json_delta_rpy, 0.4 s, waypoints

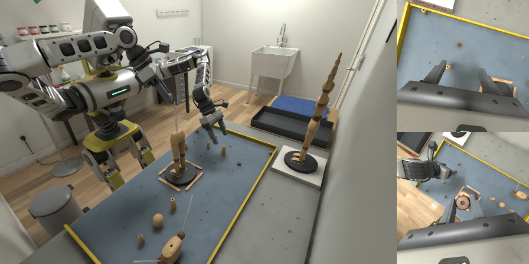R 426 -17 386, 35 35 -87, 70 -71 0, 32. L 529 180 143, 50 0 -87, 0 -100 0, 75. Base. Camera 867 -454 643, -49 68 -55, 82 58 -2

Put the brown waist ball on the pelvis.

{"right": {"position": {"x": 5.8, "y": 7.1, "z": -1.2}, "grip": 0.00}, "left": {"position": {"x": 0.1, "y": -0.2, "z": 0.1}}, "base": {"forward": 0.2, "left": 0.0, "turn_left": 0.0}}
